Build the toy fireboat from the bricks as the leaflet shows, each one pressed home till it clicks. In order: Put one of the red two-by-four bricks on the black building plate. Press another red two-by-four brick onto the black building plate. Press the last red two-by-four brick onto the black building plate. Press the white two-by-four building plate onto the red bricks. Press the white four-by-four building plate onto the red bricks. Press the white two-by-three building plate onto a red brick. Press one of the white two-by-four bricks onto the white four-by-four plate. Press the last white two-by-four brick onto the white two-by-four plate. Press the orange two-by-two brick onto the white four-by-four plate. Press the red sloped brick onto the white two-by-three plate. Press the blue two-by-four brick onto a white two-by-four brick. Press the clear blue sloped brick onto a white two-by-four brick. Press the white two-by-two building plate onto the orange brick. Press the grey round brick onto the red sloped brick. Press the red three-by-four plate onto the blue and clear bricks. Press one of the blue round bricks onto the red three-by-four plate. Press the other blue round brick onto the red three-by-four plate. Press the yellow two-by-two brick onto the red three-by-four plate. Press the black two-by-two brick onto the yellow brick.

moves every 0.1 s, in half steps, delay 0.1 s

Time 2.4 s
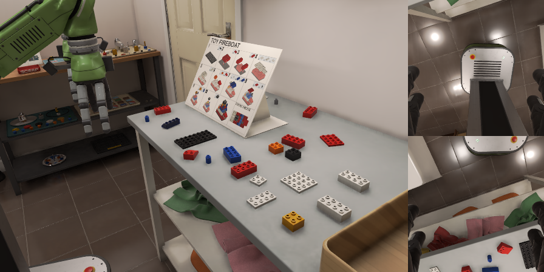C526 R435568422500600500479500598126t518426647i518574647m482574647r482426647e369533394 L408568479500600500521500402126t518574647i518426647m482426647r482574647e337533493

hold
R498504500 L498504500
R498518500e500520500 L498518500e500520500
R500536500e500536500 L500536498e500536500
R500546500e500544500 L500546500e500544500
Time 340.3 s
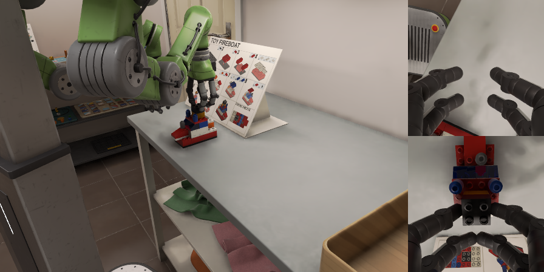C526 R494591489499600500450500587029t518479646i518523647m482507642r482493642e471550419 L455600517500600500548500588030t519523646i518477646m482478646r482523646e397559471

R500494498t500495500i500505500m500508501r500492501
R498494498t500489500i500510500m500518503r500481503
R498492498t500492500m500519504r500481504
R500488498t500496500i500504500m500515503r500485503
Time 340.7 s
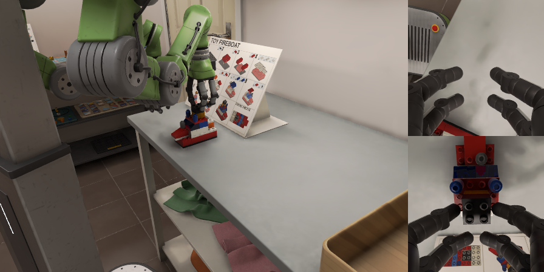C526 R494590489500600500450500587039t518473646i518528647m482515643r482486643e471550419 L455600517500600500548500588030t519523646i518477646m482478646r482523646e397559471

R500476498i500499500m500508502r500492502
R504464497t500498501i500501500m500507501r500493501
R529468491t500492501i500507500m500511501r500489501
R558480483500502500500t500489500i500511500m500513500r500487500e515492508
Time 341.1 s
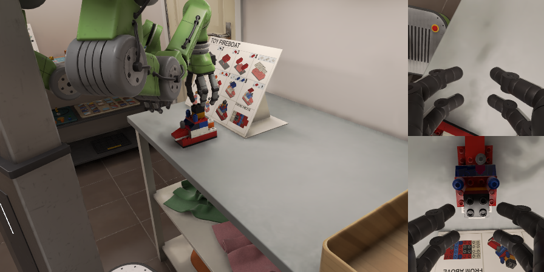C526 R495585489500600500450500587048t518468646i518532647m482530646r482470646e471546420 L455600517500600500548500588030t519523646i518477646m482478646r482523646e397559471

R578490471500504500500m500510500
R583498462500504500500
R584500456r500497500
R584500452500504498500
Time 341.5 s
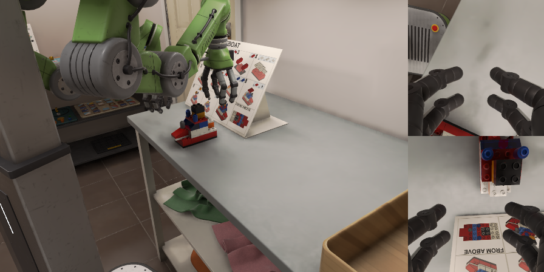C526 R510582483499600500452499588068t518458646i518542647m482542647r482458647e475545420 L455600517500600500548500588030t519523646i518477646m482478646r482523646e397559471

R576500445
R569506438500504498500
R562516433
R556524430498502498500
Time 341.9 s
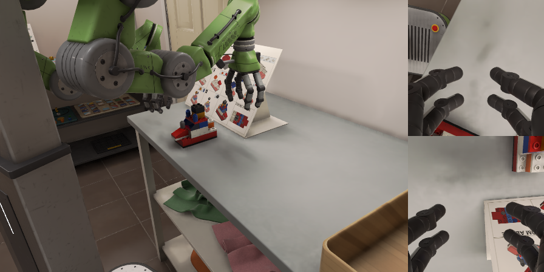C526 R527583472499600501454499589069t518457646i518543647m482542647r482457647e478544417 L455600517500600500548500588030t519523646i518477646m482478646r482523646e397559471

R546532432498504498500
R535538442500504498500
R523536456
R513526470
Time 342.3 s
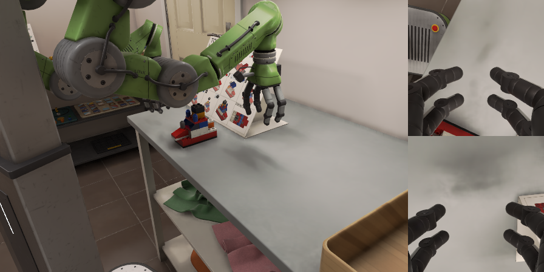C526 R538590457499600501456499590069t518457646i518543647m482542647r482457647e479548413 L455600517500600500548500588030t519523646i518477646m482478646r482523646e397559471

R504514485
R499504494
hold
hold
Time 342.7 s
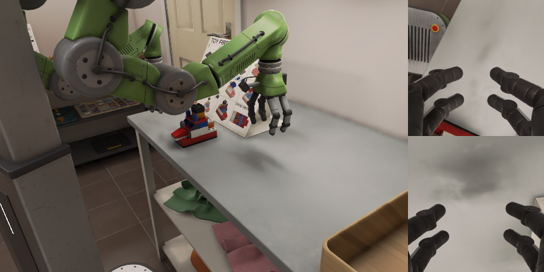C526 R540594453499600500456499590069t518457646i518543647m482542647r482457647e478551412 L455600517500600500548500588030t519523646i518477646m482478646r482523646e397559471

hold
hold
hold
hold
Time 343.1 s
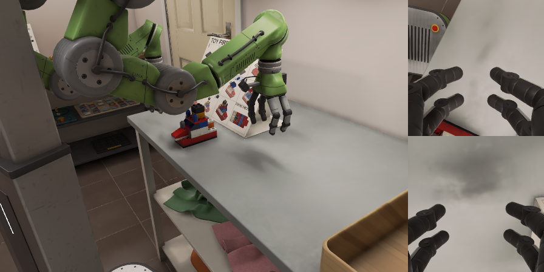C526 R540594453500600500456500590069t518457646i518543647m482542647r482457647e478551412 L455600517500600500548500588030t519523646i518477646m482478646r482523646e397559471

hold
hold
hold
hold
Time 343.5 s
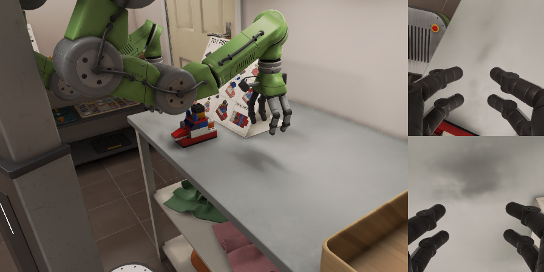C526 R540594453500600500457500590069t518457646i518543647m482542647r482457647e478551412 L455600517500600500548500588030t519523646i518477646m482478646r482523646e397559471

done
